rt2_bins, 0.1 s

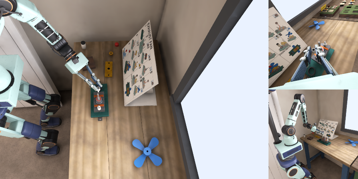R 501 -32 148, 59 -60 -54, -71 -70 0, 16. Base. Camera 568 -545 1058, 12 46 -88, 99 -11 8

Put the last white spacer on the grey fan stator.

0 127 129 126 128 128 128 243 128 128 128
